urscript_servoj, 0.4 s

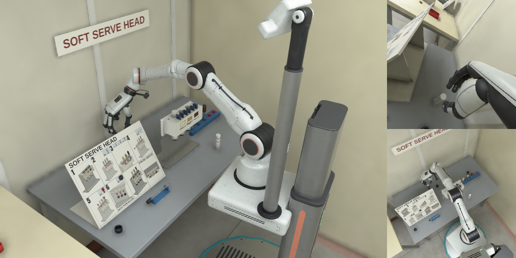R joints 12 53 60 20 73 -110, 791 -20 154, -1 0 -100, 49 87 -1, 38, tips 22 37 177, 34 96 178, 9 96 177, -14 58 93, -30 55 85. Torso joints 528. Base. Camera -278 1129 1128, 41 -74 -53, -87 -50 1
servoj([0.2096, 0.9265, 1.0406, 0.3471, 1.2746, -1.9271])
rq_move(184)
set_thumb([0.022, 0.037, 0.177])
set_index([0.034, 0.096, 0.178])
set_middle([0.009, 0.096, 0.177])
set_ring([-0.014, 0.058, 0.093])
set_little([-0.030, 0.055, 0.085])
set_torso([0.528])
set_base([0.000, 0.000, 0.0000])

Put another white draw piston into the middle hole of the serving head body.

servoj([0.2080, 0.9452, 1.0467, 0.3844, 1.2303, -1.9375])
set_index([0.034, 0.095, 0.178])
set_ring([-0.014, 0.058, 0.094])
